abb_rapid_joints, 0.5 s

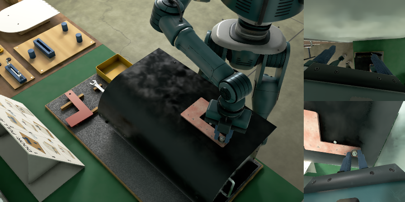R joints 98 13 -102 63 -78 84 -122, 565 -67 285, 0 1 -100, 16 99 1, 20. L joints 135 2 -128 38 123 -108 63, 559 162 599, 13 31 -94, 66 -74 -16, 110. Torso joints 449. Base. Camera 1154 -136 1106, -63 -15 -77, -23 97 0
T_ROB_R: MoveAbsJ [97.6,13.1,-102.2,63.4,-78.4,83.8,-121.8], vmax, fine, tool0;
T_ROB_R: g_MoveTo 19.8;
T_ROB_L: MoveAbsJ [134.6,1.7,-128.3,38.0,122.8,-108.2,62.9], vmax, fine, tool0;
T_ROB_L: g_MoveTo 110.0;
Set_torso [448.6];
Set_base [0.0,0.0,0.0];

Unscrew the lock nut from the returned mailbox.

T_ROB_R: MoveAbsJ [99.6,12.6,-106.2,63.5,-74.9,81.4,-56.1], vmax, fine, tool0;
T_ROB_L: MoveAbsJ [134.6,1.8,-128.3,38.4,122.8,-108.0,63.1], vmax, fine, tool0;
Set_torso [449.5];
